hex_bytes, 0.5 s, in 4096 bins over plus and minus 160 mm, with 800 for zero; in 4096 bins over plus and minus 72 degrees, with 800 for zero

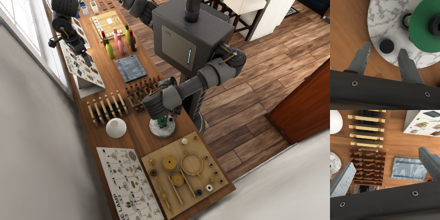R -426 660 675, 0 100 0, -72 0 69, 110. L 48 1027 519, -6 98 -20, -95 0 31, 48. Base. Camera 1079, 0 87 49, 100 0 0

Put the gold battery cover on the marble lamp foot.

800800800800800800000A6B5946D38368627132E8800800800
